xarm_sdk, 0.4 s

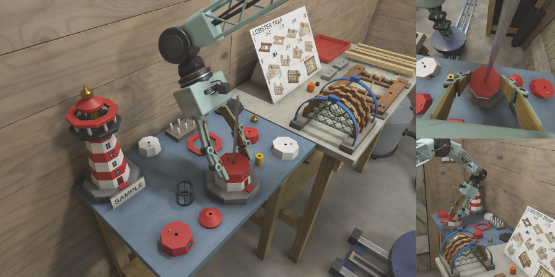R 716 584 92, -55 0 -83, 0 100 0, 90. Camera 375 1061 664, 52 -57 -64, -74 -67 0
arm.set_servo_cartesian([716.4, 583.7, 92.4, 180.0, -33.4, 180.0])
arm.set_gripper_position(434)

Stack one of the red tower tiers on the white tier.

arm.set_servo_cartesian([716.4, 583.6, 91.4, 179.9, -33.3, 180.0])
arm.set_gripper_position(498)
